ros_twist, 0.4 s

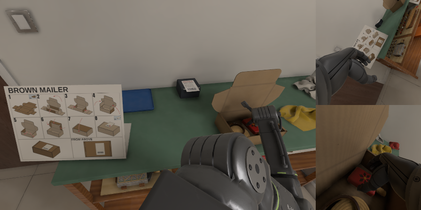R -44 -709 46, 17 -30 -94, -56 -81 16, 59, tips 13 1 104, 17 74 105, 4 72 105, -11 72 102, -23 74 92. L 434 242 231, 25 -23 -94, -15 95 -27, 40, tips 12 -13 104, 17 -66 105, 3 -66 106, -11 -66 102, -23 -68 92. Base. Head -57 41. Camera 96 -71 554, 41 -63 -66, -84 -54 0

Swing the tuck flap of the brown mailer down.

right_twist: {linear: {x: 0.031, y: 0.056, z: 0.166}, angular: {x: 0.01, y: 0.03, z: 0.42}}
right_gripper: {position: 0.065}
right_thumb: {thumb_x: 0.000, thumb_y: 0.004, thumb_z: 0.000}
right_index: {index_x: 0.000, index_y: 0.000, index_z: 0.000}
right_middle: {middle_x: 0.000, middle_y: 0.000, middle_z: 0.000}
right_ring: {ring_x: 0.000, ring_y: 0.000, ring_z: 0.000}
right_little: {little_x: 0.000, little_y: 0.003, little_z: -0.002}
left_twist: {linear: {x: 0.000, y: 0.000, z: 0.000}, angular: {x: 0.00, y: 0.00, z: 0.00}}
left_gripper: {position: 0.040}
left_thumb: {thumb_x: 0.000, thumb_y: 0.000, thumb_z: 0.000}
left_index: {index_x: 0.000, index_y: 0.000, index_z: 0.000}
left_middle: {middle_x: 0.000, middle_y: 0.000, middle_z: 0.000}
left_ring: {ring_x: 0.000, ring_y: 0.000, ring_z: 0.000}
left_little: {little_x: 0.000, little_y: 0.000, little_z: 0.000}
cmd_vel: {linear: {x: 0.000, y: 0.000}, angular: {z: 0.000}}
head: {pan: 0.00, tilt: 0.00}
